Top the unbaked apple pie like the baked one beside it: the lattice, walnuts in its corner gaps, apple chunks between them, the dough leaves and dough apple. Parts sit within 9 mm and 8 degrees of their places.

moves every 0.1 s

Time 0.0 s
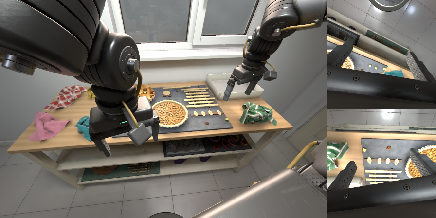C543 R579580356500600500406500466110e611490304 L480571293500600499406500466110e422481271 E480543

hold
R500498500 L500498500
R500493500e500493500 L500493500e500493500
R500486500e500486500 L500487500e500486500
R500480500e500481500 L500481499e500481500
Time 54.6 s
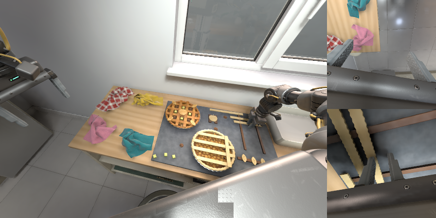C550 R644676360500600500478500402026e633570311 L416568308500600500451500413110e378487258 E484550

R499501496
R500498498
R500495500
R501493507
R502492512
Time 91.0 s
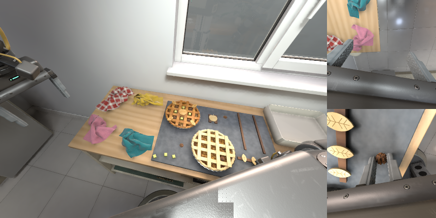C550 R621678285500600500523500403023e653554275 L416568308500600500451500413110e378487258 E484550

R500498500
R500496500
R500491500
R500486500
R500480500
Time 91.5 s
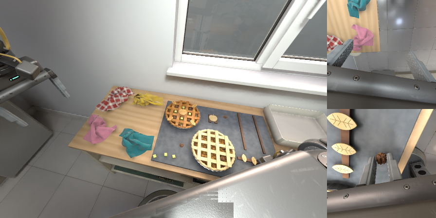C550 R621673285500600500523500403023e654551272 L416568308500600500451500413110e378487258 E484550

R500476499
R500480500
R500487500
R500494500
hold
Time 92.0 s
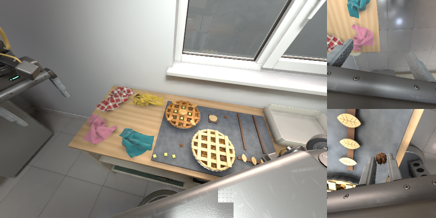C550 R622666285500600500523500403023e655546265 L416568308500600500451500413110e378487258 E484550

hold
R500500500
R500499500
R498496502
R496492505500501500500
R489490514500504500500
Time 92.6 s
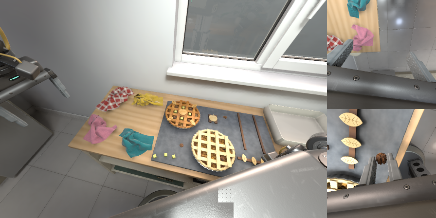C550 R621664286500600500523500403023e655546265 L416568308500600500451500413110e378487258 E484550

R481491523500507500500
R472494535500510500500
R466497542500511500500
R463499546500512500500
R462500547500513500500
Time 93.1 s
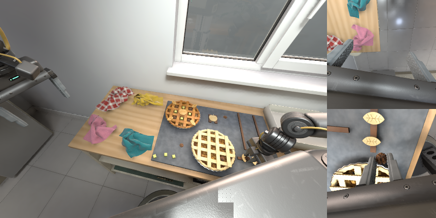C550 R606661304500600500505500400023e651555282 L416568308500600500451500413110e378487258 E484550

R462500547500514500500
R463501546500513500500
R467504541500512500500
R472507534500510500500
R482511522500506500500
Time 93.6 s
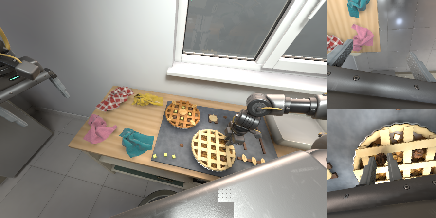C550 R589663326500600500483500401023e638565305 L416568308500600500451500413110e378487258 E484550

R491513511500503500500e489506514
R498511503
R500508501
R500506499
R499504500501500500507 L499500500
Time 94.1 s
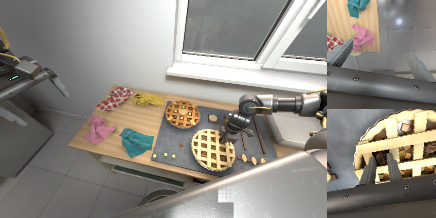C550 R586668329500600500481500402023e635568310 L416568308500600500451500413110e378487258 E484550

L499500500
hold
hold
R501500499
hold
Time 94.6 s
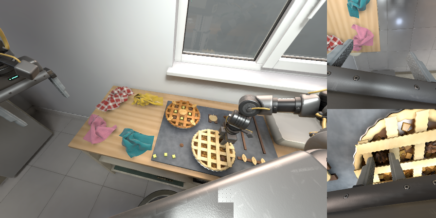C550 R586669330500600501480500402030e635568309 L416568308500600500451500413110e378487258 E484550

hold
hold
R500495500500500500503
R501490501
R504485507500498500500
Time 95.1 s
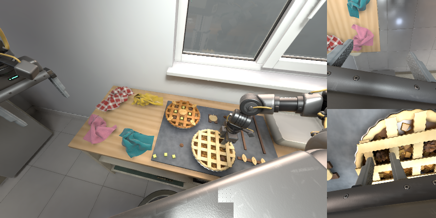C550 R587666330500600500481500402033e635567309 L416568308500600500451500413110e378487258 E484550

R508483516500495500500
R515487530500490500500
R521492542500486500500
R525497550500484499500
R525499553500483499500
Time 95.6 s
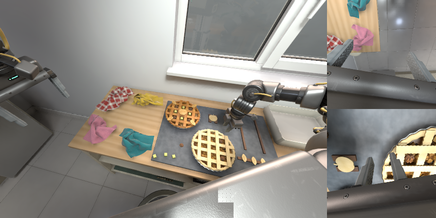C550 R595661346500600500499500400033e635564310 L416568308500600500451500413110e378487258 E484550

R527500554500483500500
R527499553500483500500 L500500500
R525501549501484499500e478499524
R523503545501485499500
R518506536501488499500
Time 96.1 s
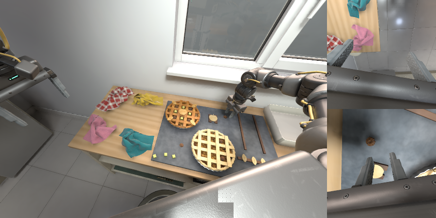C550 R610662374499600500531500405033e625564321 L416568308500600500451500413110e378487258 E484550

R512508525501492499500
R507508514501495499500
R504507506
hold
R500502500500500500500
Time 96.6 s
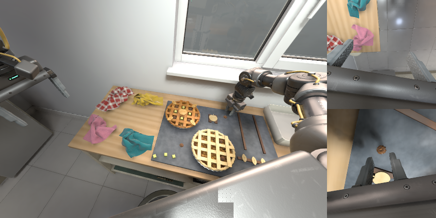C550 R612665380500600500537500407033e618566326 L416568308500600500451500413110e378487258 E484550

hold
R499500500
R499501500
R500504500
R500510499
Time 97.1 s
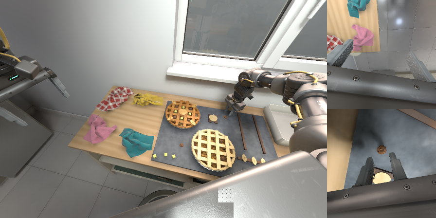C550 R612666380500600500537500407033e618567327 L416568308500600500451500413110e378487258 E484550

R500518499
R500523500
R500521500
R500516500
R500510500
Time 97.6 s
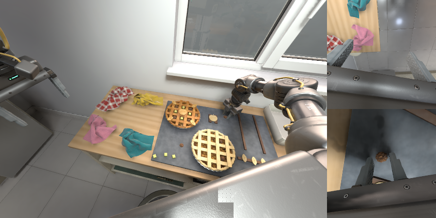C550 R612676380500600500537500407033e614573328 L416568308500600500451500413110e378487258 E484550

R500508499500500500497
R500505500
R500503500
hold
hold
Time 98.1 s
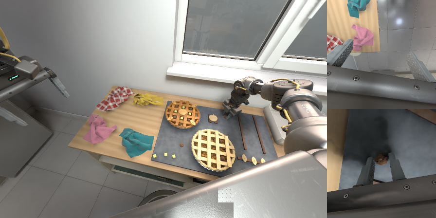C550 R612678380500600500537500407030e613575328 L416568308500600500451500413110e378487258 E484550

R500499500500500500497
R500499500500500500496
hold
R499500500500500500497
hold
R500500500500500500496
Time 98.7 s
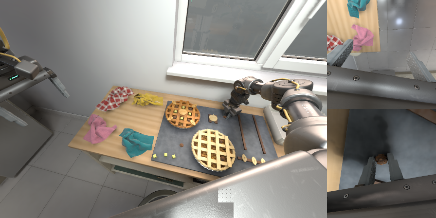C550 R612678380500600500536500407025e613575328 L416568308500600500451500413110e378487258 E484550

R500500499500500500509
R500500499
hold
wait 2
R500498500
R500496500
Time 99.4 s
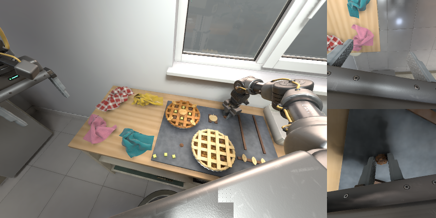C550 R612678380500600500537500407025e613575328 L416568308500600500451500413110e378487258 E484550

R500491500
R500486500
R501479500
R500476500
R500479500
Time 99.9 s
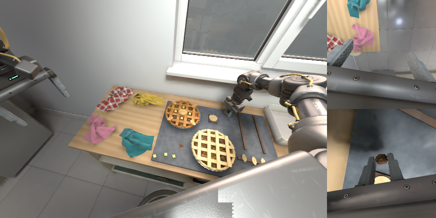C550 R612668380500600500537500407025e617569327 L416568308500600500451500413110e378487258 E484550

R500487499
R500494500
hold
hold
hold
R498495498500501500500
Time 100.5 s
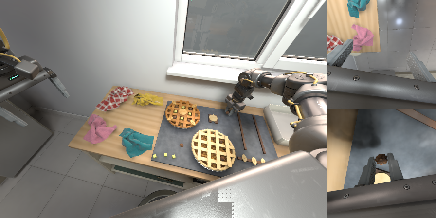C550 R612666380500600500536500407025e618568326 L416568308500600500451500413110e378487258 E484550

R495491496500502500500
R488489489500504500500
R479489481500507500500
R469492472500511500500
R462496465500514500500e512496490
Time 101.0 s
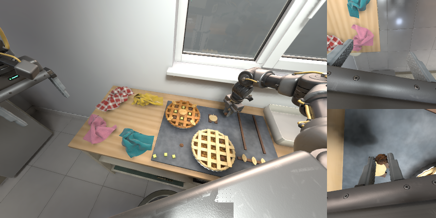C550 R604661372500600500526500404025e624565322 L416568308500600500451500413110e378487258 E484550

R457498461499515501500e508498493
R455499460499516501500
R455500460499516501500
R455501460499516500500
R456501460499515500500
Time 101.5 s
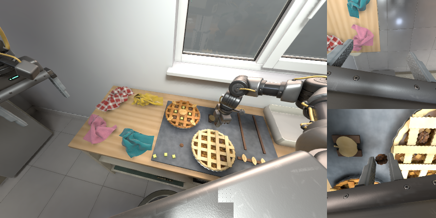C550 R581661352500600500498500400025e625567320 L416568308500600500451500413110e378487258 E484550

R457502460500515500500
R461505465500514501500
R469509472499511501500e482508512
R480511482499507500500e484502512
R490512491500504500500e489503507
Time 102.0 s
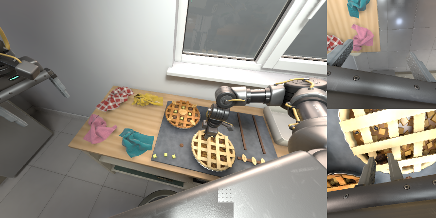C550 R563664336500600500477500403025e617572326 L416568308500600500451500413110e378487258 E484550

R496511497e496505502
R500509499
R500506500
R500503500500500500510
R500501500500500500507
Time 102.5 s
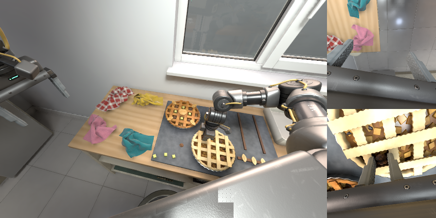C550 R562668335500600500475500403026e616573327 L416568308500600500451500413110e378487258 E484550

hold
R500500500
L500500499
hold
L500500500
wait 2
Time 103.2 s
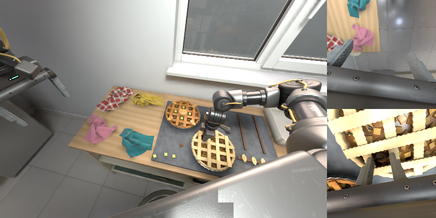C550 R562668335500600500475500403032e616573327 L416568308500600500451500413110e378487258 E484550

R501496500
R499491500500499500500
R493485498500495500500
R485482496500489500500e488486512
R474486493500480500500e475487519
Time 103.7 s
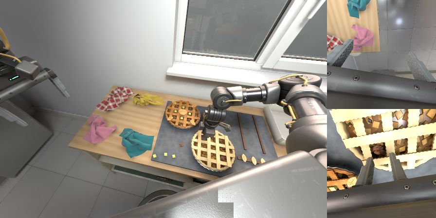C550 R558662334500600500486500401032e614570329 L416568308500600500451500413110e377487258 E484550

R463492491500473500500e463491524 L499500500
R458497489500469499500e454494526
R457499489500468499500e452496524
R459501488500469500500
R463503489500472500500
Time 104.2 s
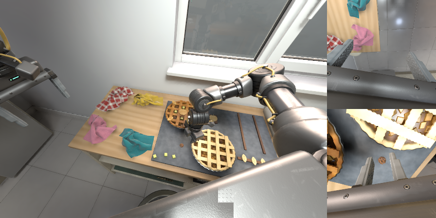C550 R537662329500600500541500409032e592568340 L416568308500600500451500413110e378487258 E484550

R471506492500478500500
R478508494500484500500
R487508497499491500500
R494507498499496500500
R499504500500499501500
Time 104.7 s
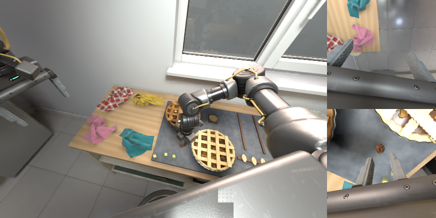C550 R528665327500600500559499419032e580572343 L416568308500600500451500413110e378487258 E484550

R500502500
hold
hold
R500504501
R500510502
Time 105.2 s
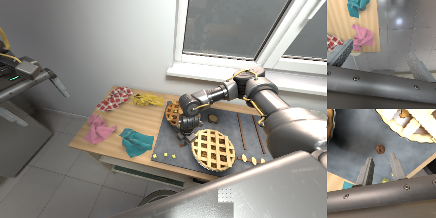C550 R528667327500600500559500419032e581573343 L416568308500600500451500413110e378487258 E484550

R500518502
R500524501
R501523500
R500517500
R500511500
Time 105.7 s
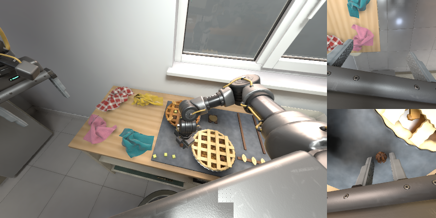C550 R528677327500600500559500419032e581580341 L416568308500600500451500413110e378487258 E484550

R500508500
R500505500
hold
R500501500
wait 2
R500499500500500500497
R500497500500500500496
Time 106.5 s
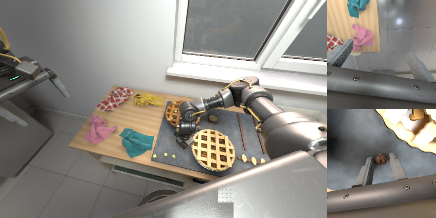C550 R528679327500600500559500419032e581581340 L416568308500600500451500413110e378487258 E484550

R500497500
R500498499
R500499499500501500503
R500499500500501500497
R500499500500500500497
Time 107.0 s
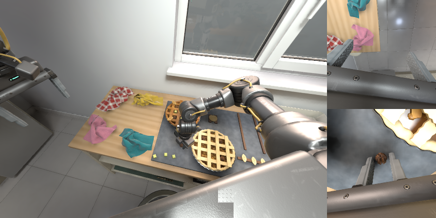C550 R528678327500600500558500419029e581581340 L416568308500600500451500413110e378487258 E484550

hold
R500500500500500500497
hold
hold
R500500500500500500497
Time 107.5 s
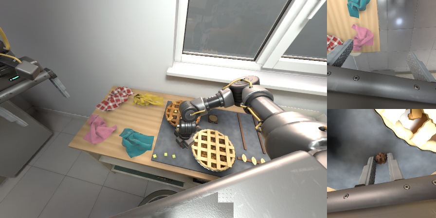C550 R528678327500600500558500419025e581581340 L416568308500600500451500413110e378487258 E484550

hold
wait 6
R500499500
R500497500
R500493500
R500489499
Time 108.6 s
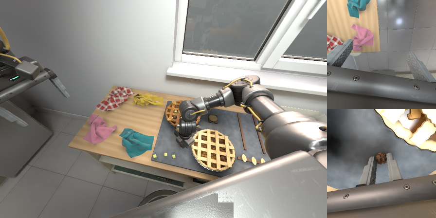C550 R528677327500600500558500419023e581580341 L416568308500600500451500413110e378487258 E484550

R500483500e498485505
R500478500e498481506
R500478500e499485504
R500483500
R500490500
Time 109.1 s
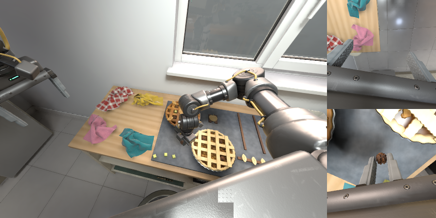C550 R528667327500600500558500419023e581573343 L416568308500600500451500413110e378487258 E484550

hold
hold
hold
R501496499500498499500
R502491498500495499500
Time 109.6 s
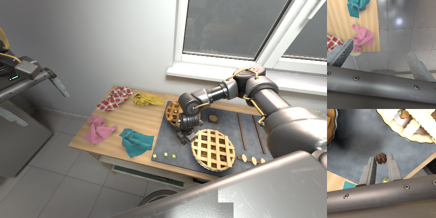C550 R528665327500600500560500420023e581571343 L416568308500600500451500413110e378487258 E484550

R505489497500489500500e501487502
R508491496500483500500e503482503
R511494494500476500500e504484502
R512497493500471500500
R513499492500468500500
